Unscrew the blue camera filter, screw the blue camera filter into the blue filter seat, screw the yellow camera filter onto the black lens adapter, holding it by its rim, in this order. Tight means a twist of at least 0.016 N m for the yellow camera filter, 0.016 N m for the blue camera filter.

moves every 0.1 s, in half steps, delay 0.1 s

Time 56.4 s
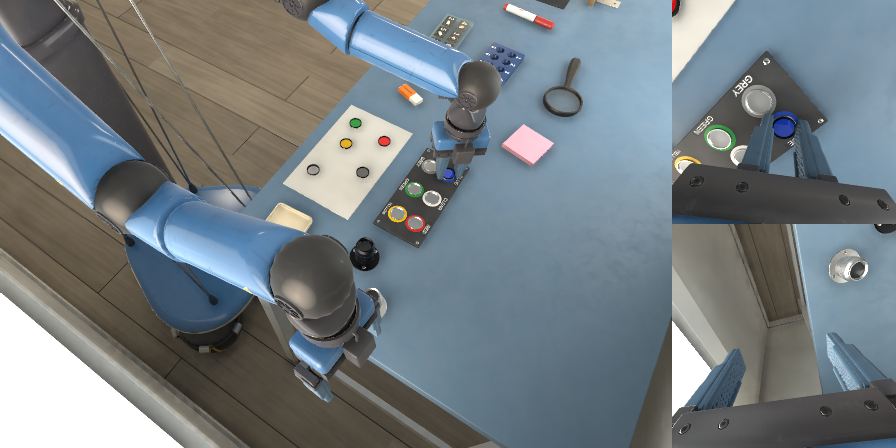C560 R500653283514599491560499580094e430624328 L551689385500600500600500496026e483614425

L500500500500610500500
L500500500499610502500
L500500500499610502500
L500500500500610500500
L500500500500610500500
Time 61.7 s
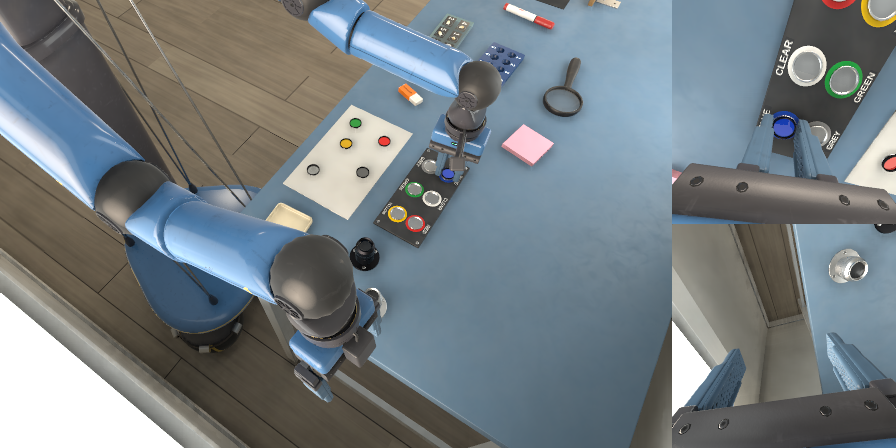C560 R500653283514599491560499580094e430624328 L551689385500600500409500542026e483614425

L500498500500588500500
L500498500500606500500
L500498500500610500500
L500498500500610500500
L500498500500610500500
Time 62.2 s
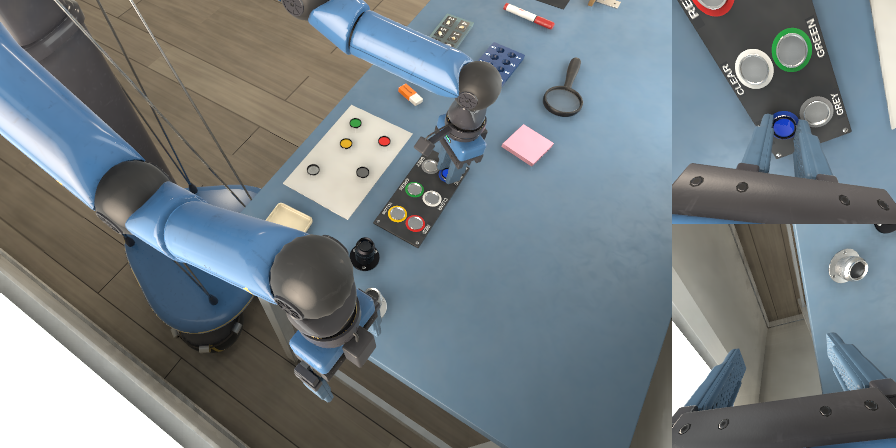C560 R500653283514599491560499580094e430624328 L551689385500600500473500596026e484614425

L500498500500610500500
L500498500500610500500
L500498500500608500500
L500498500500610500500
L500498500498610499500
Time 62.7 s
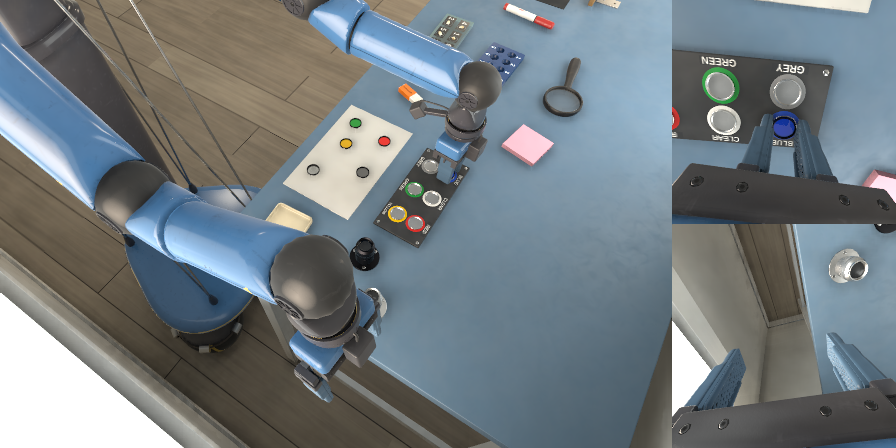C560 R500653283514599491560499580094e430624328 L551689385500600500570500572026e484614425

L500498500498610499500
L500498500500610500500
L500498500500610500500
L500498500500608500500
L500498500500610500500
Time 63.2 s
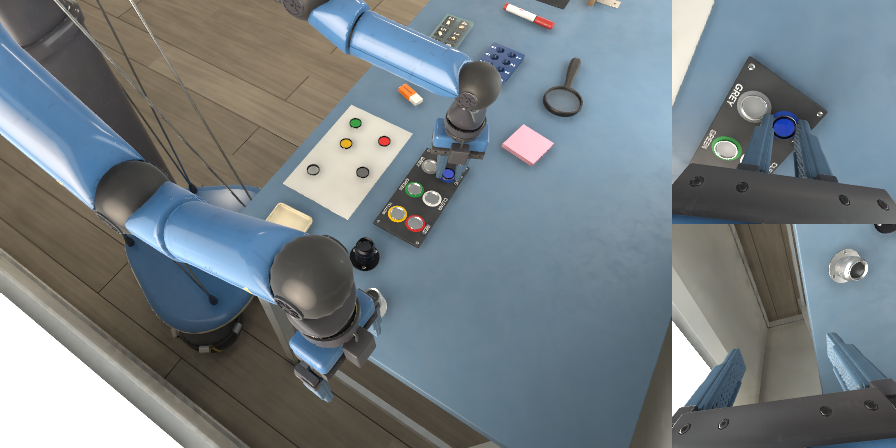C560 R500653283514599491560499580094e430624328 L551689385500600500597500475026e483614425

L500498500500610500500
L500498500500610500500
L500498500498610499500
L500498500498610499500
L500498500500610500500
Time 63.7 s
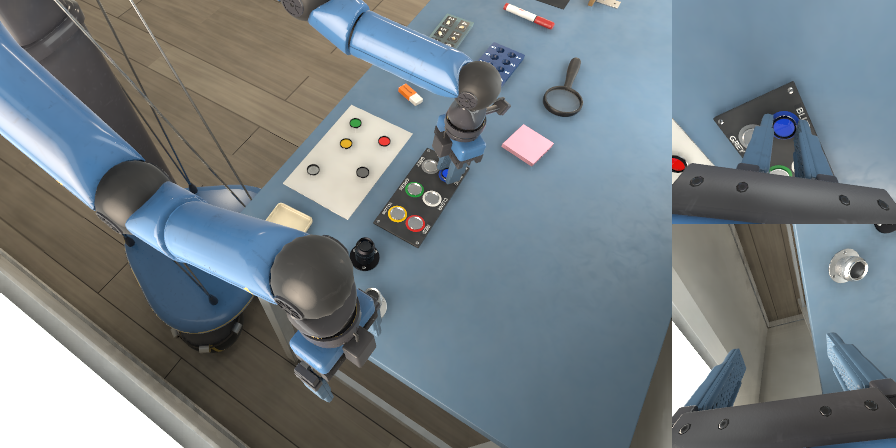C560 R500653283514599491560499580094e430624328 L551689385500600500527500404026e483614425

L500500500500602500506
L500500500500562500500
L500500500500522500500
hold
hold
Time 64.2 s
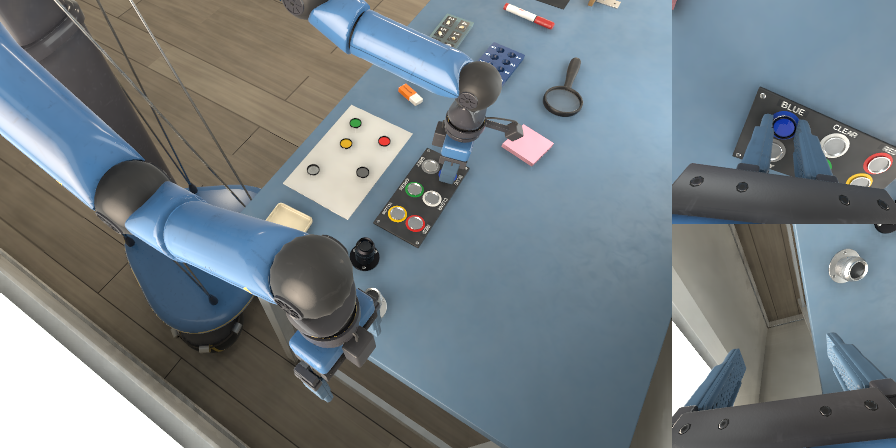C560 R500653283514599491560499580094e430624328 L551689385500600500468500405032e484613425

hold
L500498500500492500500
L500498500500452500500
L499498502500412500500
L499498502500394500500
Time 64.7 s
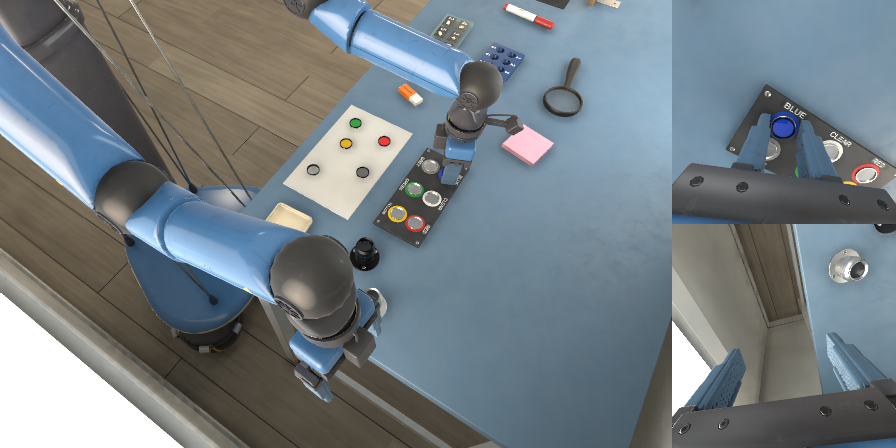C560 R500653283514599491560499580094e430624328 L551689385500600500492500400032e484613424

L500498500500390500500
L500500500501390498500
L500500500501390498500
L497498500500390500500
L499498502500390500500
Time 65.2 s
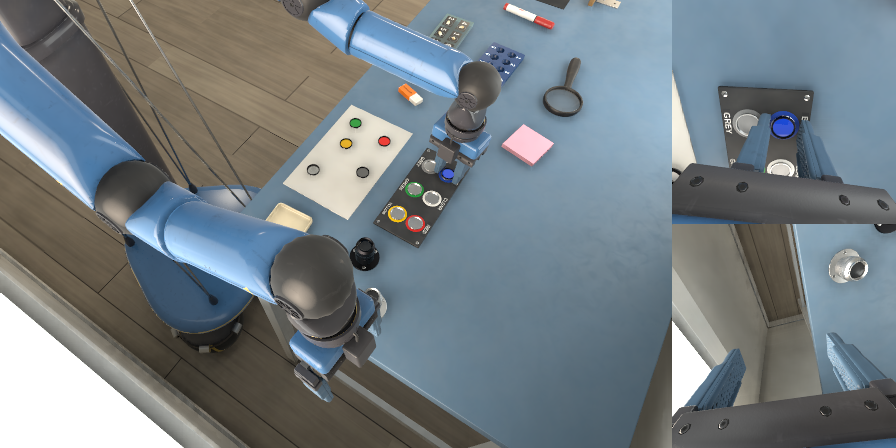C560 R500653283514599491560499580094e430624328 L551689385500600500582500443032e483614425

L499500502500390500500
L500500500500390500500
L500500500500392500500
L500498500500392500500
L500498500500390500500
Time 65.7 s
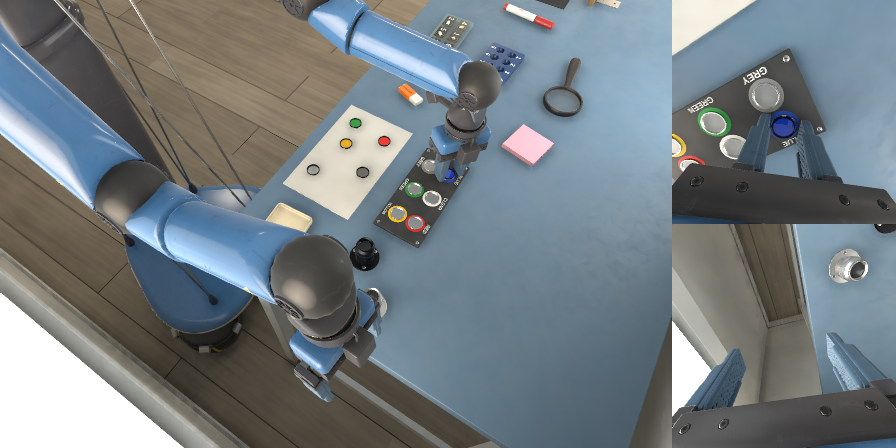C560 R500653283514599491560499580094e430624328 L551689385500600500591500542032e483614425

L500498500500390500500
L500500500500390500500
L499500502500390500500
L499498502500390500500
L500498500500390500500
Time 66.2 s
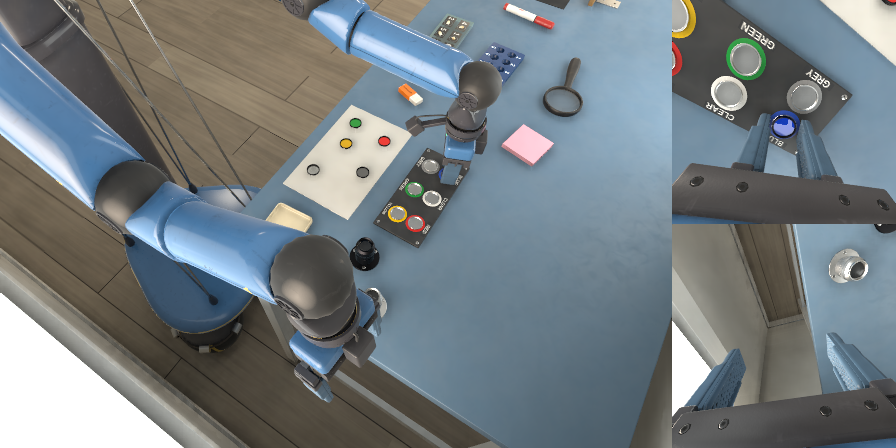C560 R500653283514599491560499580094e430624328 L551689385500600500508500600032e484614425

L498500499500390500500
L498500499498390499500
L500500500500392500500
L500498500500392500500
L500498500500390500500
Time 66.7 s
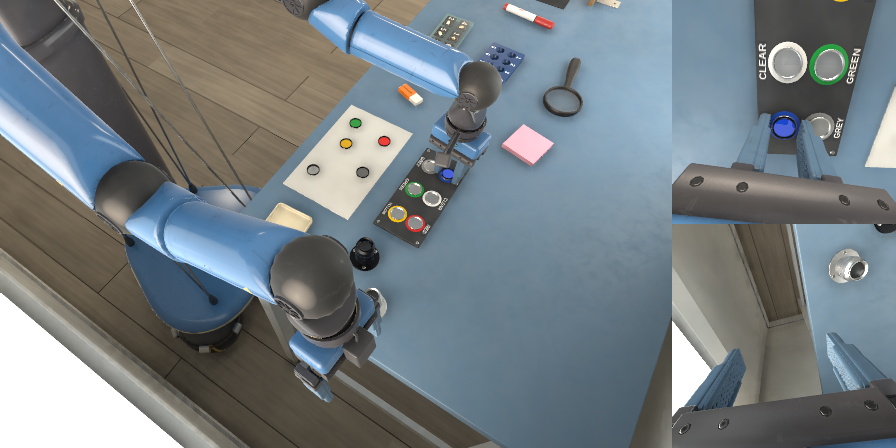C560 R500653283514599491560499580094e430624328 L551689385500600500418500557032e484614425

L499502502500398500500
L500500500500436500500
L500500500500478500500
L500498500
L500498500500500500497
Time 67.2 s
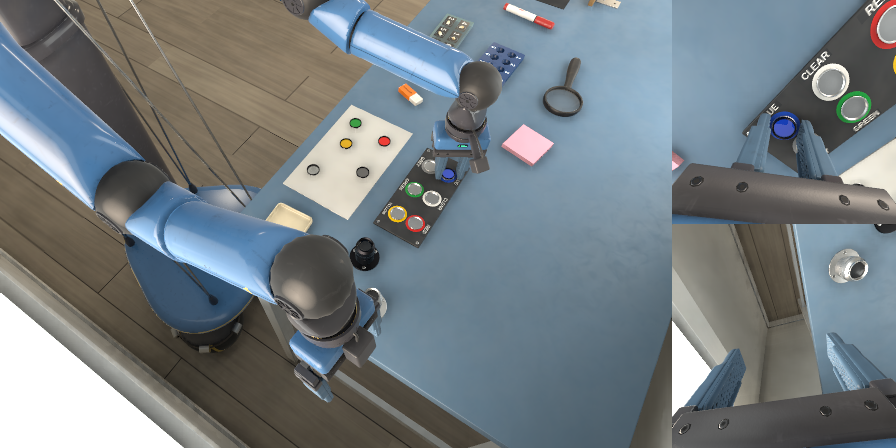C560 R500653283514599491560499580094e430624328 L551689385500600500400500501032e484613425

L499500502500500500497
hold
L500500500500500500497
L500498500
L500498500500500500497
hold
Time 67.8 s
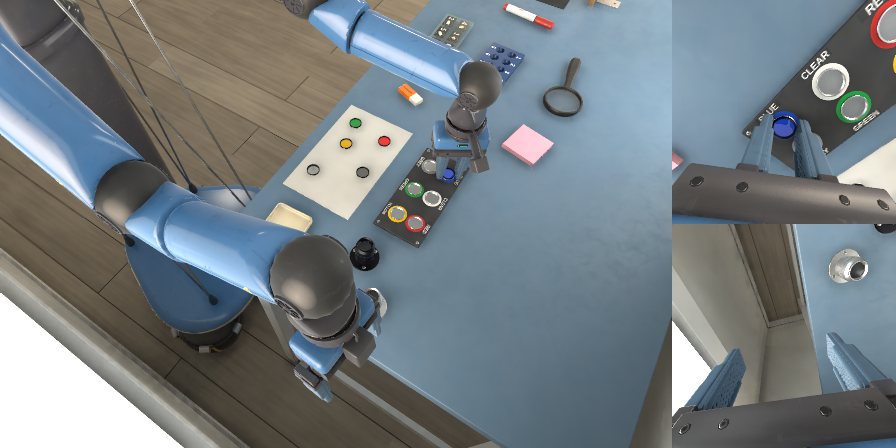C560 R500653283514599491560499580094e430624328 L551689385499600500400499501027e484613425

L500498500500500500497
L500498500500500497497
L500498500500500497497
L500498500500500500500
hold
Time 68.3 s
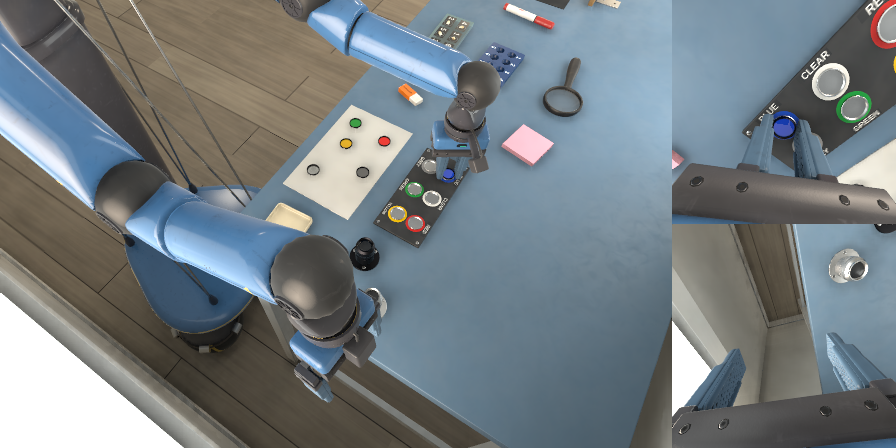C560 R500653283514599491560499580094e430624328 L551689385500600500400500501026e483615425

hold
hold
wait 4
L500496500500548500496
L500496500500594500508
L500496500500608500500
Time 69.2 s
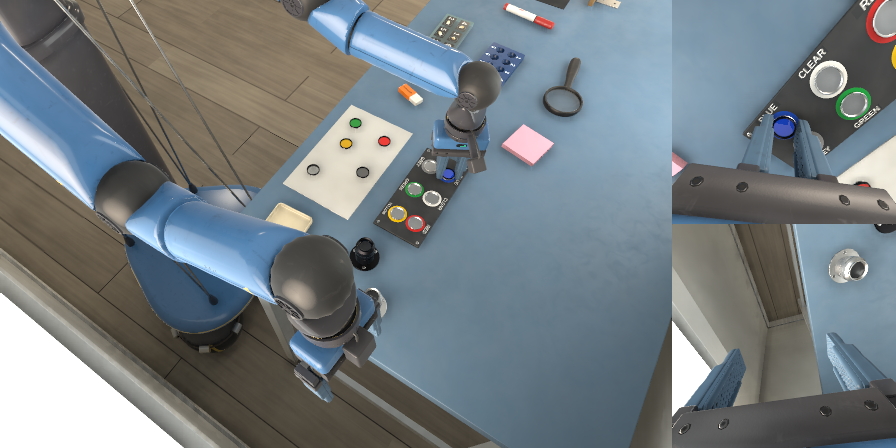C560 R500653283514599491560499580094e430624328 L551689385500600500401500515026e483614425

L500496500500608500500
L500496500500610500500
L500498500500610500500
L500498500500610500500
L500498500500610500500
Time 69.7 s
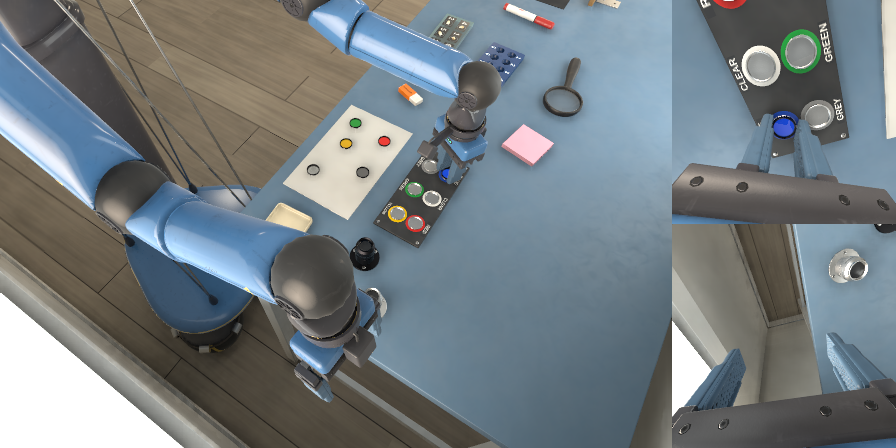C560 R500653283514599491560499580094e430624328 L551689385500600500463500593026e483614425

L500498500500610500500
L500498500500610500500
L500498500500610500500
L500498500500608500500
L500498500500610500500
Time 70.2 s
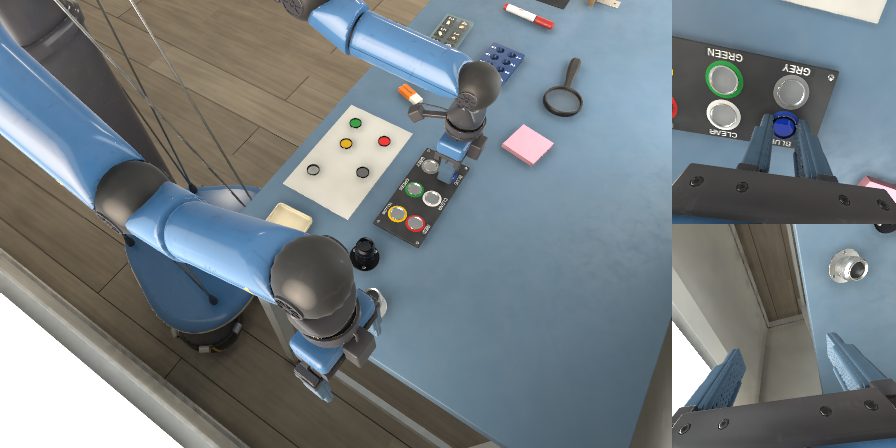C560 R500653283514599491560499580094e430624328 L551689385500600500562500578026e483614425

L500498500500610500500
L500498500500610500500
L500498500500610500500
L500498500500610500500
L500498500500610500500
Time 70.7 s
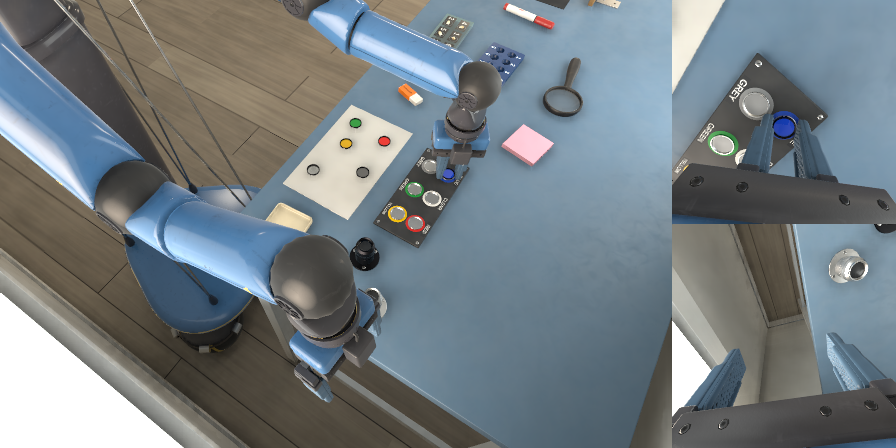C560 R500653283514599491560499580094e430624328 L551689385500600500599500485026e484614425

L500496500500608500500
L500498500500608500500
L500498500498610499500
L500498500498612499508
L500500500500610500500
